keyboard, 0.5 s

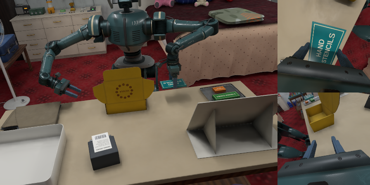R -422 696 1219, 88 47 -13, -15 1 -99, 50. L 149 674 1232, 1 100 0, -12 0 99, 88. Base. Camera 1593, -4 51 86, 100 8 0

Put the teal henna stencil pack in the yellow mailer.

L> a113 s7 e1 x3
